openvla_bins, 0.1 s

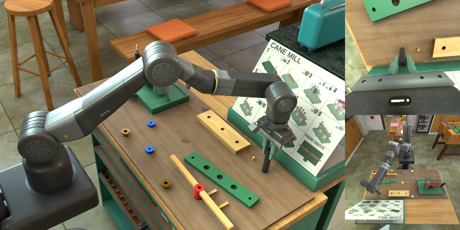R 318 126 1308, -1 78 63, -54 -53 65, 22. Base. Camera 1019, 1 -78 -63

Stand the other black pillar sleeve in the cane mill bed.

125 117 123 128 128 128 0 128 128 128
